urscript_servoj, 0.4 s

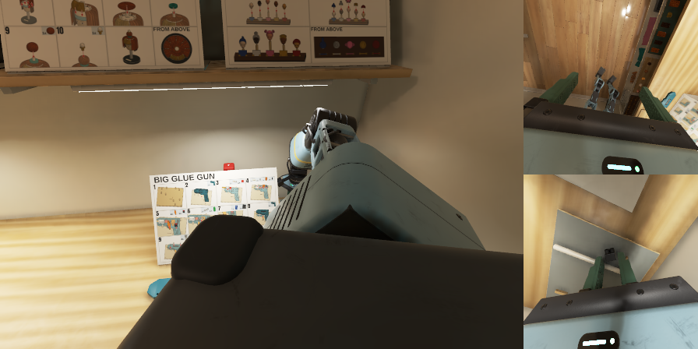R joints -46 101 -17 54 -13 47 49, 184 -775 51, 4 9 -100, 89 -46 0, 26. L joints 110 44 -69 97 -81 115 -100, 456 252 429, 0 -1 -100, 41 -91 1, 110. Torso joints 496. Base. Head -70 34. Camera 72 -84 660, 28 -78 -55, -94 -34 0
servoj([-0.8088, 1.7668, -0.3006, 0.9453, -0.2325, 0.8229, 0.8504]) # right
rq_move(195) # right
servoj([1.9212, 0.7760, -1.2012, 1.6992, -1.4068, 2.0051, -1.7420]) # left
rq_move(0) # left
set_torso([0.496])
set_base([0.000, 0.000, 0.0000])
set_head([-1.2262, 0.5848])

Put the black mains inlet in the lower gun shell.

servoj([-1.0016, 1.7629, -0.1328, 0.9145, -0.2046, 0.8093, 0.8344]) # right
servoj([1.9195, 0.7762, -1.2019, 1.6989, -1.4074, 2.0042, -1.7427]) # left
set_base([0.000, 0.000, 0.0001])
set_head([-1.2252, 0.5851])
